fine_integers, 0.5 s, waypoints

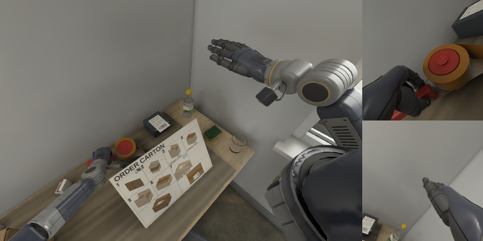R 444 -289 542, 55 14 -82, 79 21 57, 28, tips 55 104 74, 26 140 101, 4 153 102, -17 145 98, -40 123 85. L 590 185 71, 30 5 -95, -95 7 -29, 15, tips 16 -31 124, 21 -62 125, 6 -61 123, -13 -60 119, -27 -59 108. Base. Head -20 50. Camera 106 -27 829, 60 -22 -77, -34 -94 0
44357,-28903,54186,16388,21373,6652,2770,5497,10399,7417,2634,14037,10088,408,15301,10201,-1746,14488,9762,-3967,12261,8529,58998,18497,7110,-19654,21013,-2448,1534,1588,-3119,12423,2076,-6225,12524,560,-6081,12257,-1278,-6008,11940,-2666,-5923,10842,0,0,0,-3498,8724

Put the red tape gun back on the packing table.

44346,-28979,54174,16326,21458,6678,2821,5496,10397,7419,2709,14370,9652,373,15254,10282,-1745,14501,9748,-3967,12228,8550,55666,19009,5040,-23283,20335,-1099,113,1560,-7335,10150,2042,-4521,11912,460,-4388,11363,-1286,-5568,11703,-2616,-5789,10881,-36,67,4,-3518,8722
